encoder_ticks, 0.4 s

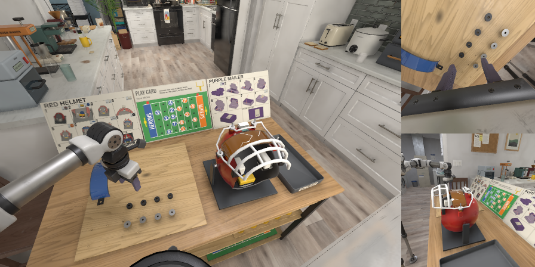R joints -70 95 90 125 86 87 -3, 630 53 176, 0 1 -100, -78 -62 -1, 58. Torso joints 684. Base. Head -25 43. Camera 245 -35 701, 66 -31 -68, -43 -90 0
1249,3134,3076,3474,3029,3035,2010,58,684,0,0,2048,1759,2537

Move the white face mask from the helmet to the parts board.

1365,3198,2954,3506,2902,3084,1993,58,684,0,0,2048,1757,2537
